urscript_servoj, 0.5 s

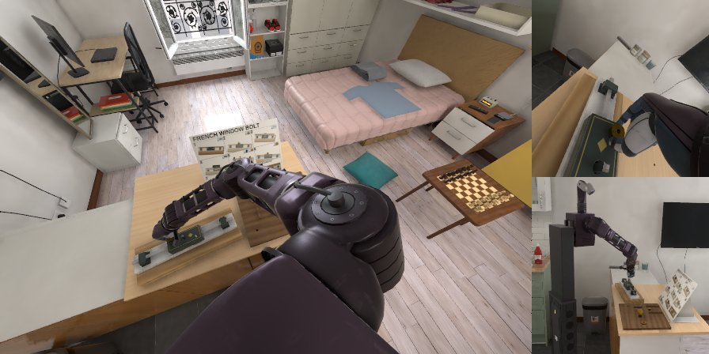R joints 55 14 -99 64 51 -25 19, 507 46 112, -1 0 -100, 65 76 -1, 9, tips 11 24 104, 12 55 105, 6 37 57, -8 33 51, -18 33 47. Torso joints 920. Base. Head -48 55. Camera 101 -55 810, 38 -43 -82, -74 -67 0
servoj([0.9517, 0.2523, -1.7210, 1.1124, 0.8872, -0.4397, 0.3383])
rq_move(226)
set_thumb([0.011, 0.024, 0.104])
set_index([0.012, 0.055, 0.105])
set_middle([0.006, 0.037, 0.057])
set_ring([-0.008, 0.033, 0.051])
set_little([-0.018, 0.033, 0.047])
set_torso([0.920])
set_base([0.000, 0.000, 0.0000])
set_head([-0.8366, 0.9591])

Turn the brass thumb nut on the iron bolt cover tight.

servoj([0.6758, 0.0966, -1.3096, 1.1562, 0.0535, -1.1170, 1.3359])
rq_move(255)
set_thumb([0.016, 0.044, 0.097])
set_index([0.016, 0.034, 0.098])
set_middle([0.006, 0.037, 0.054])
set_ring([-0.008, 0.034, 0.048])
set_little([-0.018, 0.034, 0.043])
